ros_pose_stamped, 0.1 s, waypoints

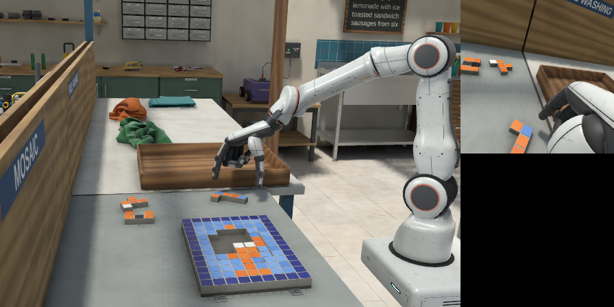R 526 -294 68, 16 22 -96, 86 -51 2, 83, tips 21 -4 177, 21 137 178, 9 62 105, -14 57 94, -30 55 85. Base. Camera 818 1122 549, -18 -95 -27, -98 18 4
pose: {position: {x: 0.5263, y: -0.2941, z: 0.0680}, orientation: {x: -0.861, y: -0.489, z: -0.124, w: 0.058}}
gripper: {position: 0.0829}
thumb: {thumb_x: 0.0214, thumb_y: -0.0045, thumb_z: 0.1767}
index: {index_x: 0.0213, index_y: 0.1373, index_z: 0.1779}
middle: {middle_x: 0.0091, middle_y: 0.0621, middle_z: 0.1054}
ring: {ring_x: -0.0143, ring_y: 0.0571, ring_z: 0.0935}
little: {little_x: -0.0304, little_y: 0.0551, little_z: 0.0847}
base: {forward: 0.0000, left: 0.0000, turn_left: 0.000}

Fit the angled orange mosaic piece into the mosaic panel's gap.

pose: {position: {x: 0.5390, y: -0.2837, z: 0.0514}, orientation: {x: -0.861, y: -0.490, z: -0.124, w: 0.059}}
gripper: {position: 0.0834}
thumb: {thumb_x: 0.0213, thumb_y: -0.0052, thumb_z: 0.1767}
middle: {middle_x: 0.0092, middle_y: 0.0621, middle_z: 0.1055}
ring: {ring_x: -0.0144, ring_y: 0.0568, ring_z: 0.0929}
little: {little_x: -0.0295, little_y: 0.0553, little_z: 0.0842}
base: {forward: -0.0009, left: 0.0010, turn_left: 0.000}
